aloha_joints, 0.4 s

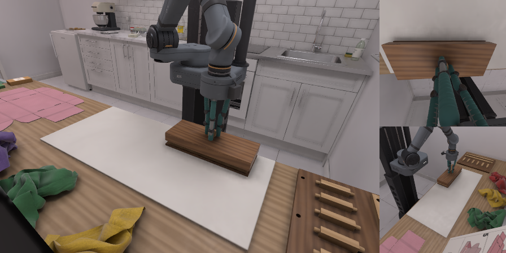R joints 31 -93 33 110 -10 42 8, 356 233 81, -1 0 -100, 68 -73 -1, 27. Torso joints 745. Camera 901 440 437, -76 -41 -50, -49 87 4
[0.538, -1.626, 0.578, 1.928, -0.178, 0.741, 0.133, 0.21, 0.745]

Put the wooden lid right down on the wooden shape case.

[0.540, -1.628, 0.587, 1.929, -0.175, 0.729, 0.136, 0.15, 0.745]
